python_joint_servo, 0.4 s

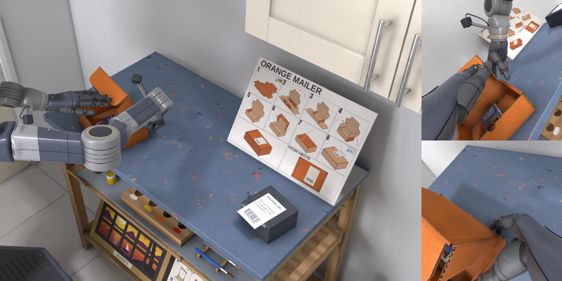R joints 42 88 -105 63 128 -55 10, 569 -154 858, -44 52 -73, 90 25 -36, 92, tips 15 -7 125, 24 100 125, 6 100 126, -10 40 66, -21 39 60. L joints 18 34 -79 118 -8 -76 46, 431 -74 896, 39 -19 -90, -80 41 -43, 30, tips 56 -104 74, 27 -143 97, 5 -154 101, -18 -144 99, -39 -123 85. Torso joints 507. Base. Camera -169 -1323 2039, 50 54 -68, 74 -67 0
right.servo_j([0.729, 1.527, -1.828, 1.102, 2.238, -0.962, 0.179])
right.gripper.move(0.092)
right.move_thumb(0.015, -0.007, 0.125)
right.move_index(0.024, 0.100, 0.125)
right.move_middle(0.006, 0.100, 0.126)
right.move_ring(-0.010, 0.040, 0.066)
right.move_little(-0.021, 0.039, 0.060)
left.servo_j([0.312, 0.595, -1.371, 2.054, -0.143, -1.322, 0.801])
left.gripper.move(0.030)
left.move_thumb(0.056, -0.104, 0.074)
left.move_index(0.027, -0.143, 0.097)
left.move_middle(0.005, -0.154, 0.101)
left.move_ring(-0.018, -0.144, 0.099)
left.move_little(-0.039, -0.123, 0.085)
torso.move(0.507)
base.move(0.000, 0.000, 0.000)

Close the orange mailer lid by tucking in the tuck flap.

left.servo_j([0.315, 0.588, -1.374, 2.054, -0.141, -1.322, 0.800])
left.move_index(0.027, -0.144, 0.096)
left.move_middle(0.005, -0.154, 0.102)
left.move_ring(-0.018, -0.144, 0.097)
